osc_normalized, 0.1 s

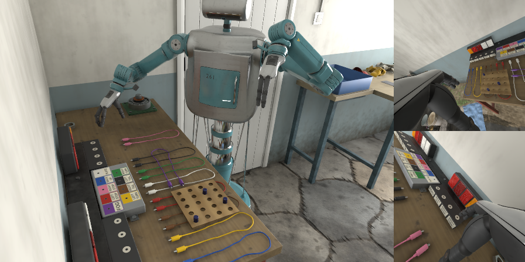R 449 -404 966, 1 6 -100, 93 -36 -1, 96, tips 15 -12 123, 21 105 125, 4 106 125. L 489 265 1215, 0 0 -100, -100 0 0, 96, tips 15 12 123, 21 -106 124, 4 -106 125. Base. Camera 1416 376 1578, -82 -31 -49, -36 93 3

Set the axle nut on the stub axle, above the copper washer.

[-0.001, -0.040, 0.000, 0.000, 0.000, -0.056, -0.79, 0.000, 0.037, 0.000, 0.000, -0.037, 0.000, 0.000, -0.031, 0.000, 0.000, 0.000, 0.000, 0.000, 0.000, 0.000, -1.00, 0.000, 0.000, 0.000, 0.000, 0.000, 0.000, 0.000, 0.000, 0.000, 0.000, 0.000, 0.000]
